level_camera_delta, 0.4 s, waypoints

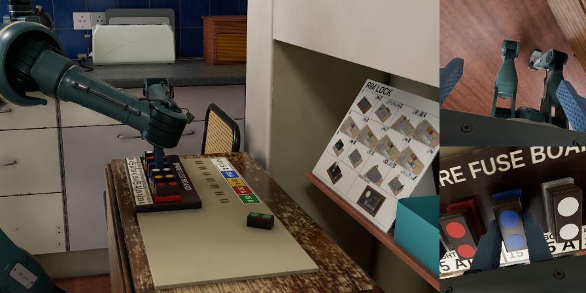R -163 481 1501, 0 100 0, 22 0 -98, 26. L -564 218 1681, 0 100 0, 80 0 -60, 110. Base. Camera 1294, 0 27 96, 100 -1 0

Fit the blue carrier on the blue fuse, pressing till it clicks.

R500500500500500500515 L500500500 B500500500
